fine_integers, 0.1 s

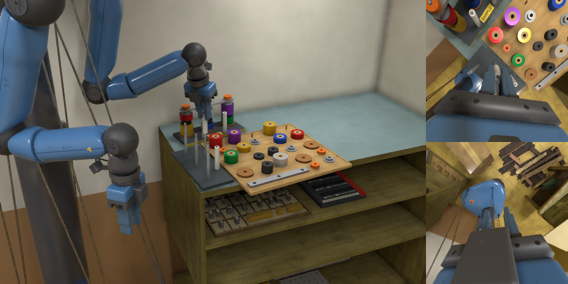R 239 -239 124, 0 0 -100, -15 -99 0, 30. L 298 310 173, 8 23 -97, 95 -33 0, 15. Base. Camera 623 -1094 808, -19 87 -46, 98 20 -1
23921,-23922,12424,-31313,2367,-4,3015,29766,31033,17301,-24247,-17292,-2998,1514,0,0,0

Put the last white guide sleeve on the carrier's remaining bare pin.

23925,-23921,12427,-31312,2366,-5,3015,29704,31041,15723,-24248,-17294,-3012,839,-18,-13,-4
